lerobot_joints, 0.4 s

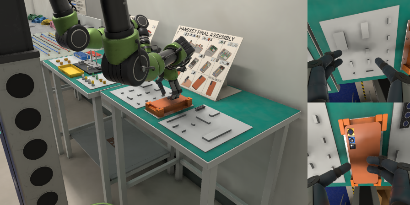R joints -22 3 87 41 -76 106, 453 10 45, 0 5 -100, 0 -100 -5, 32, tips 0 -25 129, 12 25 131, -12 24 131. L joints 8 6 90 39 -110 76, 482 212 80, 0 0 -100, -26 -96 0, 78, tips 0 48 145, 12 -47 147, -12 -47 146. Torso joints 735. Base. Camera -230 -817 527, 54 73 -43, 80 -60 -2
{"right_j1.pos": -21.7, "right_j2.pos": 3.0, "right_j3.pos": 87.5, "right_j4.pos": 40.9, "right_j5.pos": -75.9, "right_j6.pos": 106.4, "right_grip.pos": 26, "right_thumb_x.pos": 0.0, "right_thumb_y.pos": -25.1, "right_thumb_z.pos": 129.1, "right_index_x.pos": 11.5, "right_index_y.pos": 24.5, "right_index_z.pos": 130.5, "right_middle_x.pos": -11.5, "right_middle_y.pos": 24.5, "right_middle_z.pos": 130.5, "left_j1.pos": 8.1, "left_j2.pos": 6.4, "left_j3.pos": 89.8, "left_j4.pos": 39.1, "left_j5.pos": -109.6, "left_j6.pos": 75.7, "left_grip.pos": 62, "left_thumb_x.pos": 0.0, "left_thumb_y.pos": 47.9, "left_thumb_z.pos": 145.1, "left_index_x.pos": 11.5, "left_index_y.pos": -47.1, "left_index_z.pos": 146.6, "left_middle_x.pos": -11.5, "left_middle_y.pos": -46.8, "left_middle_z.pos": 146.5, "t1.pos": 734.6, "forward.pos": 0.0, "left.pos": 0.0, "turn_left.pos": 0.0}

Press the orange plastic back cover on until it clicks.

{"right_j1.pos": -22.2, "right_j2.pos": 3.3, "right_j3.pos": 85.0, "right_j4.pos": 43.2, "right_j5.pos": -73.1, "right_j6.pos": 104.5, "right_grip.pos": 21, "right_thumb_x.pos": 0.0, "right_thumb_y.pos": -20.6, "right_thumb_z.pos": 128.5, "right_index_x.pos": 11.5, "right_index_y.pos": 21.1, "right_index_z.pos": 130.0, "right_middle_x.pos": -11.5, "right_middle_y.pos": 21.1, "right_middle_z.pos": 130.0, "left_j1.pos": 8.1, "left_j2.pos": 6.4, "left_j3.pos": 89.8, "left_j4.pos": 39.0, "left_j5.pos": -109.6, "left_j6.pos": 75.7, "left_grip.pos": 61, "left_thumb_x.pos": 0.0, "left_thumb_y.pos": 47.4, "left_thumb_z.pos": 145.2, "left_index_x.pos": 11.5, "left_index_y.pos": -47.0, "left_index_z.pos": 146.6, "left_middle_x.pos": -11.5, "left_middle_y.pos": -46.8, "left_middle_z.pos": 147.0, "t1.pos": 734.6, "forward.pos": 0.0, "left.pos": 0.0, "turn_left.pos": 0.0}
